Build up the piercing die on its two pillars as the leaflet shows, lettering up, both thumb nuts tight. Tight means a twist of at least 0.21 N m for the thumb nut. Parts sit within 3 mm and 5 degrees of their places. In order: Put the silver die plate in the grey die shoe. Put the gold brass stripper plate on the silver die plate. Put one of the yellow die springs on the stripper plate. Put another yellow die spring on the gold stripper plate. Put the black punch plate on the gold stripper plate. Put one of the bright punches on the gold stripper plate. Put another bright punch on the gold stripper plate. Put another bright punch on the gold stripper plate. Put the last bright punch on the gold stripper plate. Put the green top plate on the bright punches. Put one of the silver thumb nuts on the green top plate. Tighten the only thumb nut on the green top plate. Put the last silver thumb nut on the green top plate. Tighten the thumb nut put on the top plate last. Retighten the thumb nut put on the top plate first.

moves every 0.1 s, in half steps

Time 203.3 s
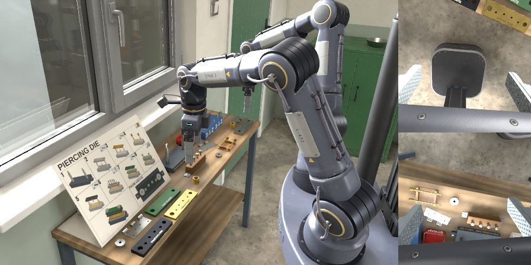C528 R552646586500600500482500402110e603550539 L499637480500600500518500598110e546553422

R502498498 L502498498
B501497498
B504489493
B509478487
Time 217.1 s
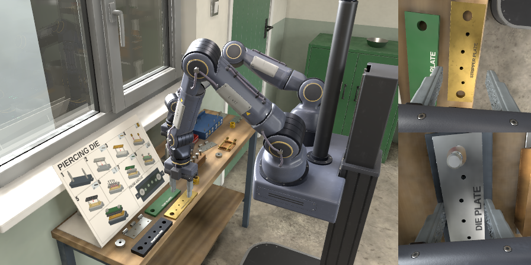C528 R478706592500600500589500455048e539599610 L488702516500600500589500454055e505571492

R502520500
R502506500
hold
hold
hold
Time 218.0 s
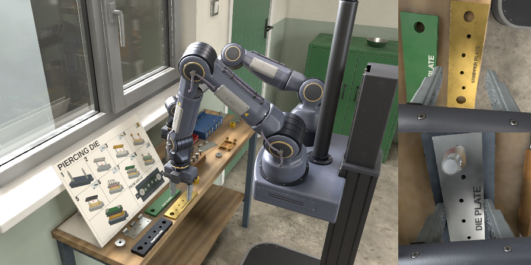C528 R478708592500600500589500455049e538601609 L488707517500600500589500454055e502575495

L502536502
L502524500
L502516500
L502512500
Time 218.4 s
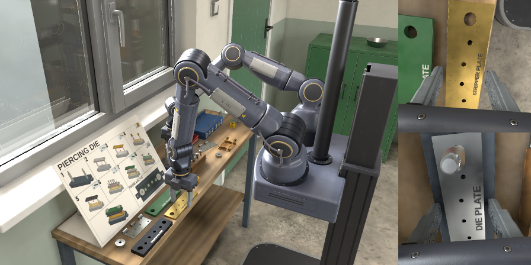C528 R478708592500600500589500454061e538602609 L488714517500600500589500454055e499580499

L502506500
hold
hold
hold
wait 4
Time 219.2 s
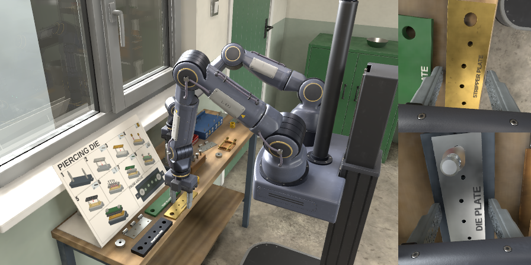C528 R478708592500600500589500454061e538602609 L488715517500600500589500454055e498580500

L502498500500500502460
L502498500500500502460
L504498501500500500460
hold
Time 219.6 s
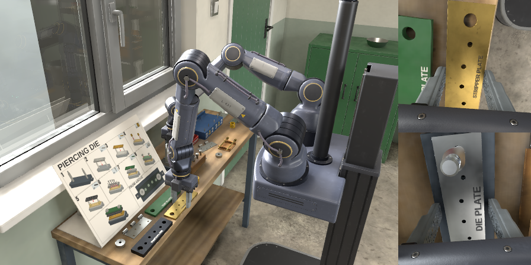C528 R478708592500600500589500454061e538602609 L488715517500600500589500454048e499580501

L502498500500500500460
L502498500500500500490
R502488498 L502490500500500500490
R502472498 L502476500500500500490
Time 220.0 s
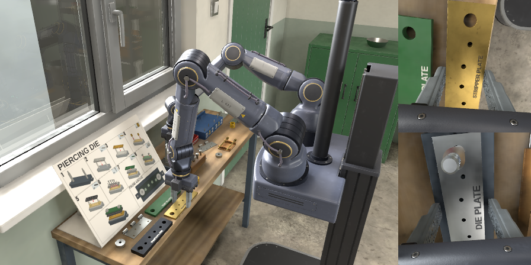C528 R478707592500600500589500454061e538601609 L488714517500600500589500454048e499580500

R502446500 L502450500
R503416503 L502420500
R514402511e533446517 L501400504
R529402529 L501394515
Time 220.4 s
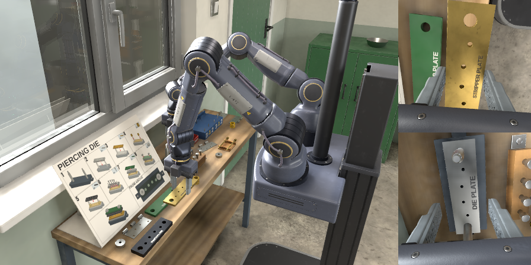C528 R480689594500600500589500454061e543591611 L488697518500600500589500454048e506569491

R544418551 L499402533
R553438567 L494416554
R562454575 L492432574
R567466580 L491454588
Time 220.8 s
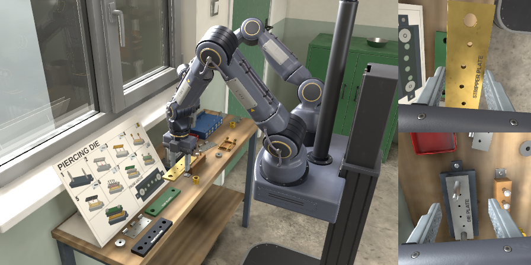C528 R491677608499600500589501454061e556579620 L486681530500600500589500454048e515562488

R570474583 L489472600
R570482583 L488486602
R572486585 L488492604
R570490585 L489496600
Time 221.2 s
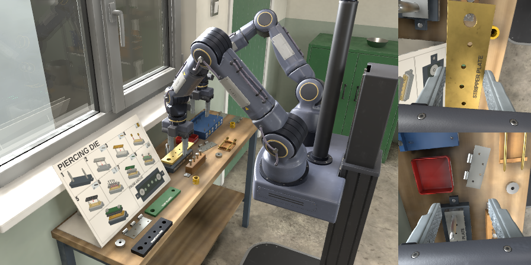C528 R506673627499600500589500454061e571572628 L483679552500600499589500454048e512565501

R570494583 L489496600
R572496585 L488496602
R570500583 L489496600
R570502583 L488496602
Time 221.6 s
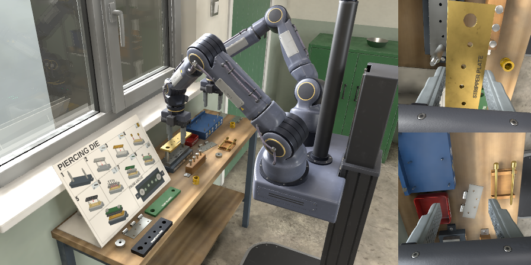C528 R521673645500600500589500454061e584569634 L481679575500600499589500454048e509573516

R570508583 L489498596
R570514583 L490502584
R567522580 L493504560
R565530578 L496506536
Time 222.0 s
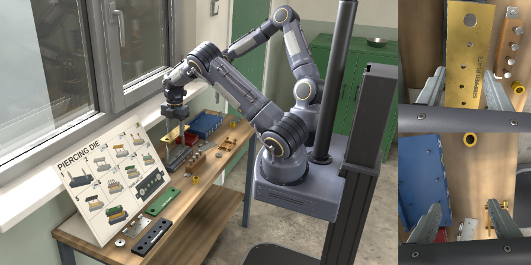C528 R536677663500600500589500454061e593570639 L479680591500600499589500454048e508582528

R560546570 L499504516
R554560561 L499500504
R543570548
R528574531
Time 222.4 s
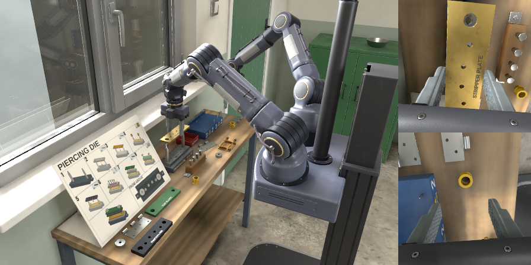C528 R547691676500600500589500454061e597577646 L479681593500600500589500454048e508584530

R517566518
R507546506
R502524500
hold
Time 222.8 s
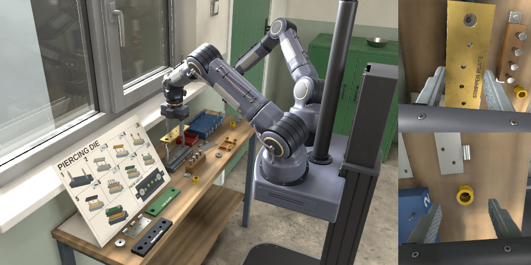C528 R548700678500600500589500454061e594584650 L479681593500600500589500454048e508584530

hold
hold
R501498496
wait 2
R499498494 L499496496
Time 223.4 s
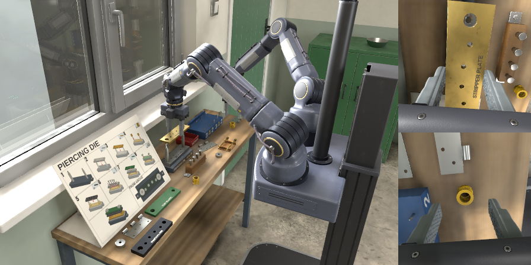C528 R548700678500600500589500454061e594584650 L479681593500600500589500454048e508584530

hold
hold
hold
L503504497
L502514498
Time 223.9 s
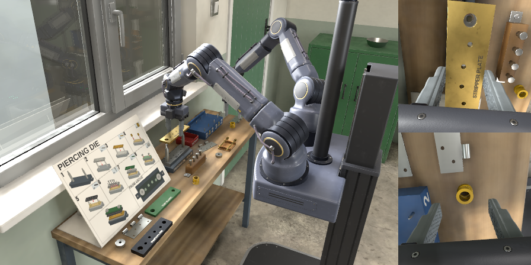C528 R548700677500600500589500454061e594584650 L478682592500600500589500454048e508584530

L500520498
L500520498
L503520497
L503520497
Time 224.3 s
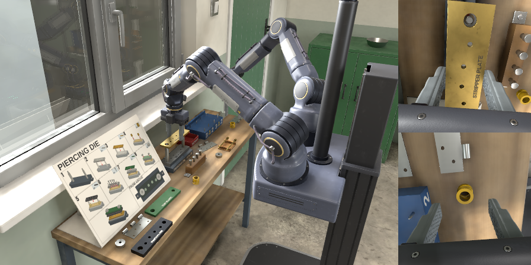C528 R548700677500600500589500454061e594584650 L478687592500600500589500454048e507587532

L500520498
L500524498
L500534498
L501544496
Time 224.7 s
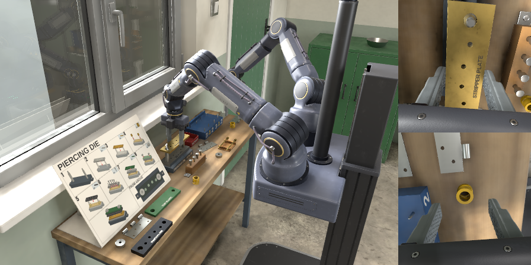C528 R548700677500600500589500454061e594584650 L478694593500600500589500454048e506590534

L501546496
L500544498
L500532498
L501520496
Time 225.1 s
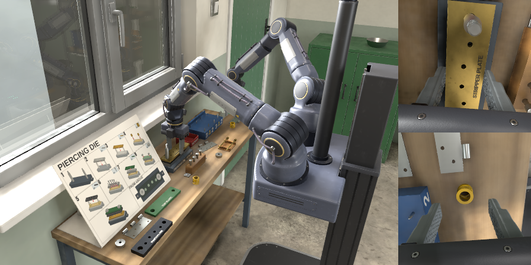C528 R548700677500600500589500454061e594584650 L478704592500600500589500454048e504597536

L500504498
hold
hold
L502498498500500500513
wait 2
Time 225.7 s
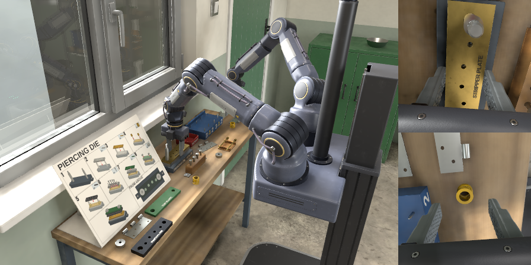C528 R548700677500600500589500454061e594584650 L478705592500600500589500454048e504597536

hold
hold
hold
L500492498
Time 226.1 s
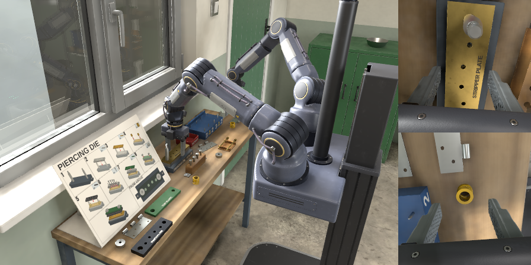C528 R548700677500600500589500454061e594584650 L478705593500600500589500454061e504597536

L501478496
L508466483
L523458460
L534462436
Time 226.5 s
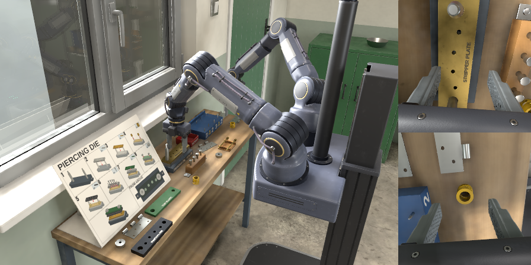C528 R548701677500600500589500454061e594584650 L481698587500600500589500454061e505590533

L544472420
L548486412
L548494412
L548500412
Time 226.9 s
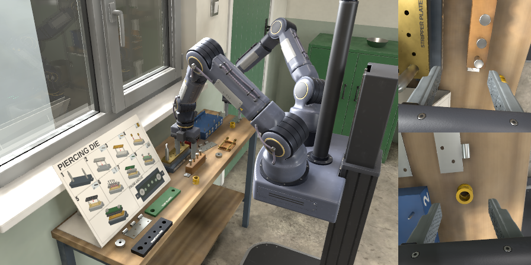C528 R548700677500600500589500454061e594584650 L491695569500600500589500454061e508577522

L548502410
L544508418
L537514432
L529518451
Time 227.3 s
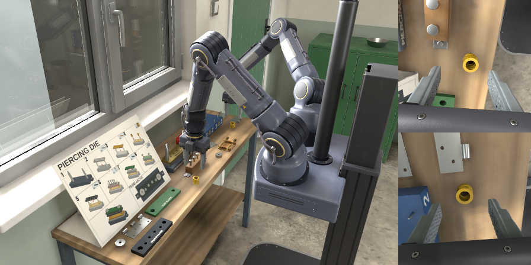C528 R548700677500600500589500454061e594584650 L499697555500600500589500454061e511571516

L517518471
L507514487
hold
L501500496
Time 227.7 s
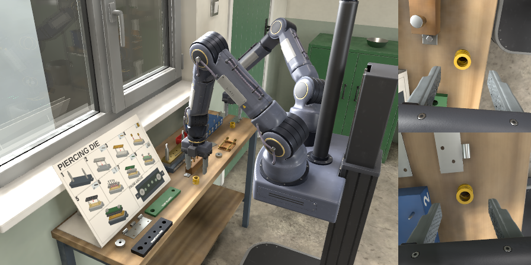C528 R548700677500600500589500454061e594584650 L501700551500600500589500454061e510571517

hold
hold
L499512504500500500482
L498526508
L499534504
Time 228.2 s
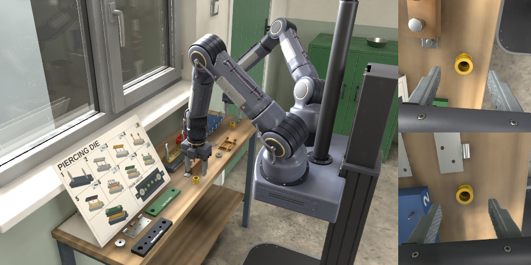C528 R548700677500600500589500454061e594584650 L501704552500600500589500454060e509574519

L500534500
L500528498
L500520498
L500516498
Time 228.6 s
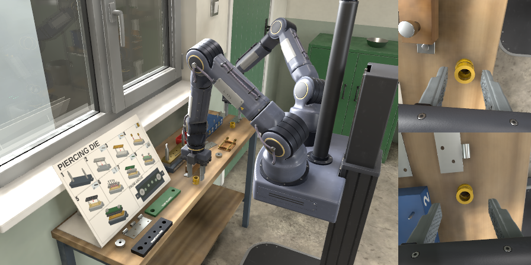C528 R548700677500600500589500454061e594584650 L501710552500600500589500454043e508578523

L500518498
L500516498
L500512498
L500506498
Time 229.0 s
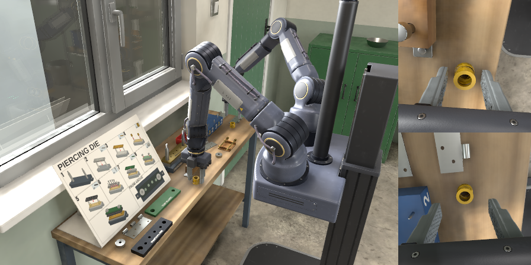C528 R548700677500600500589500454061e594584650 L501713552500600500589500454043e507581525

hold
hold
L502500498502500500460
L502500498502500500460
L500498498500500500460
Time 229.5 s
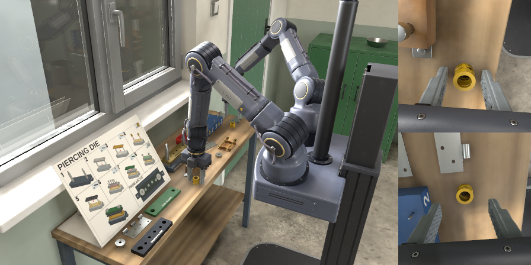C528 R548700677500600500589500454061e594584650 L501713552500600500589500454043e507581525

L500498498
hold
L500500498500500500467
hold
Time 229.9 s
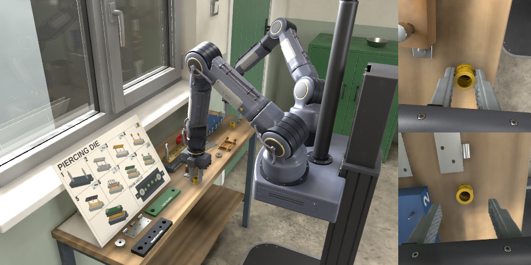C528 R548700677500600500589500454061e594584650 L501713552500600500589500454025e507581525

hold
L501496496
L501484496
L500468498
L502440498
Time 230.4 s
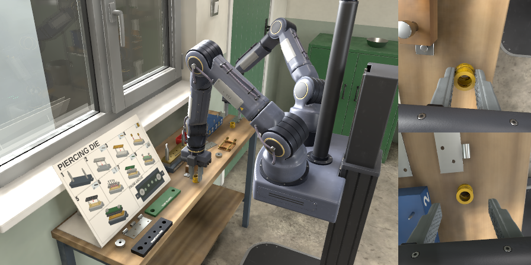C528 R548700677500600500589500454061e594584650 L501710552500600500589500454025e508578523

L500418498
L495404503
L488404508
L473412521
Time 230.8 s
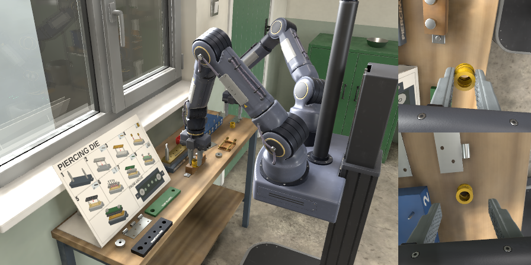C528 R548700677500600500589500454061e594584650 L500691553500600500589500454025e513567511

L458422534
L445442545
L433462555
L426484560
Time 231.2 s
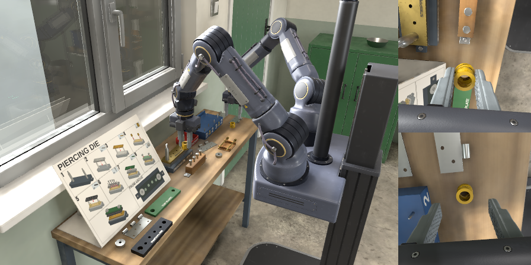C528 R548700677500600500589500454061e594584650 L488678562500600500589500454025e512567509

L423494561
L435502553
L445506545
L463510529
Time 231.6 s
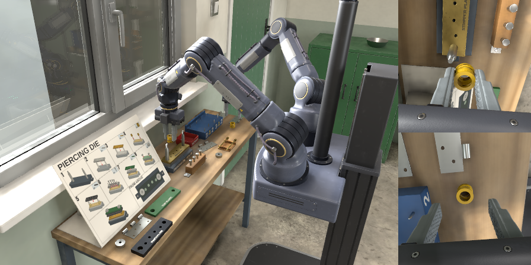C528 R548700677500600500589500454061e594584650 L475678574501600500589499454025e506577517

L481510514
L493506505
L498502500
hold
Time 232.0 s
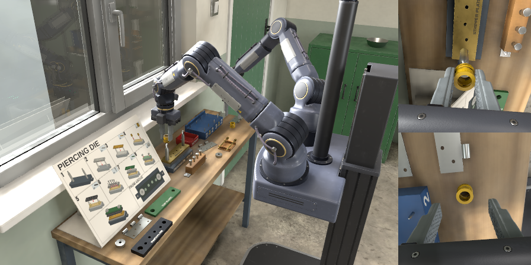C528 R548700677500600500589500454061e594584650 L471680577500600500589500454025e505579519

hold
L500506498
L500516498
L500522498
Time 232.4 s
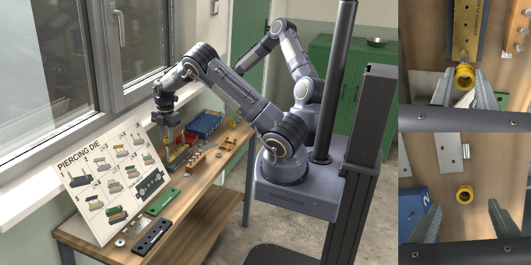C528 R548700677500600500589500454061e594584650 L470682577500600500589500454025e504580520

L501522496
L501522496
L500522498
L500522498
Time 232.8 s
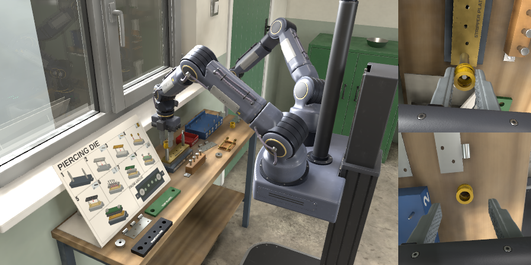C528 R548700677500600500589500454061e594584650 L470687577500600500589500454025e503583521

L500524498
L500532498
L501540496
L500544498
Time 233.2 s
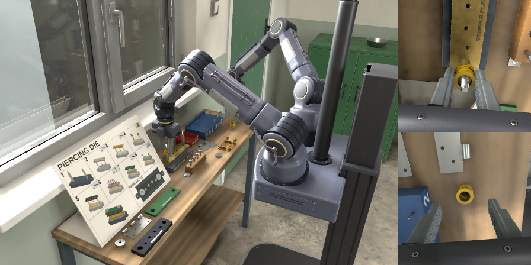C528 R548700677500600500589500454061e594584650 L470694577500600500589500454025e501587523

L502542498
L500532498
L500518498
L500508498
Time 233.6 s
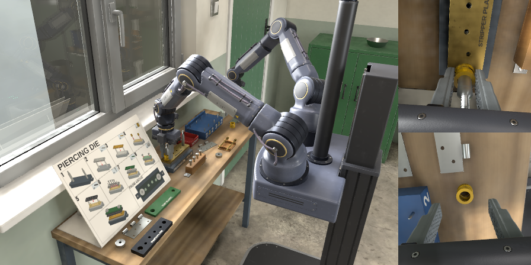C528 R548700677500600500589500454061e594584650 L470701577500600500589500454025e500591525

hold
hold
R500510498500500500482 L501498496500500500515
R500524498
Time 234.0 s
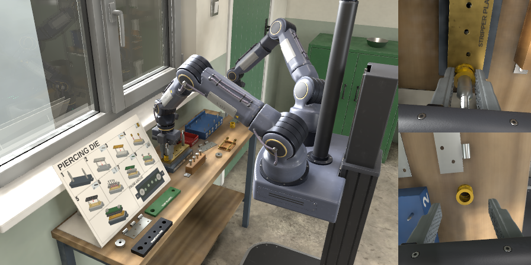C528 R548702677500600500589500454061e594585650 L470702577500600500589500454027e500592525

R502532498
R502532498
R502526498
R500520498
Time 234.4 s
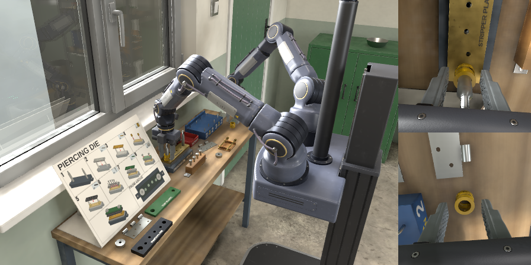C528 R548709677500600500589500454043e592589652 L470701577500600500589500454040e500591525

R500516498
R500516498
R500514498
R500512498
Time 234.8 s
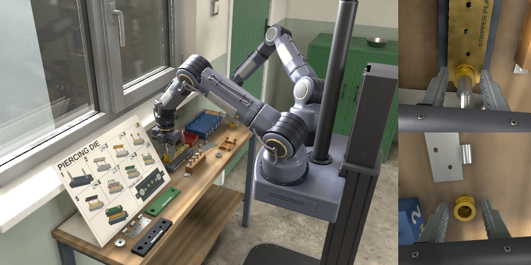C528 R548713677500600500589500454043e591592653 L470701577500600500589500454040e500591525

hold
hold
hold
hold
R500498498500498500460 L500500498500500500524
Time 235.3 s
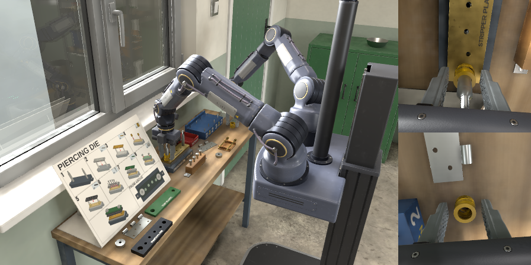C528 R548713677500600500589500454043e590593654 L470701577500600500589500454040e500591525

R500498498500498500460
R500498498500500500460
hold
R503498497502500500466
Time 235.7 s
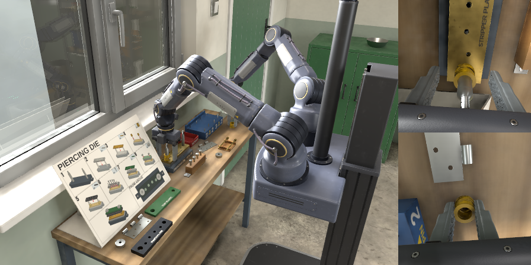C528 R548713677500600500589500454024e590593654 L470702577500600500589500454064e500592525

hold
R500496498500500500500 L502494498
R500482498 L502480498
R500462498 L500462498
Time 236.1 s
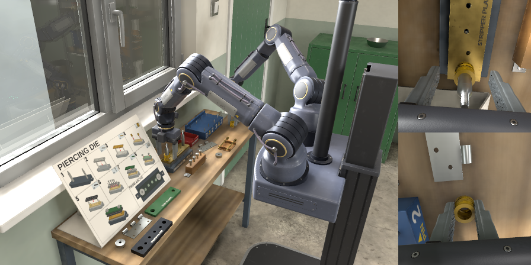C528 R548711677500600500589500454024e591592653 L470699577500600500589500454064e500591525

R500434498 L503434495
R499412494 L507412487
R489404483e524448474 L518410465
R474406468 L527422440
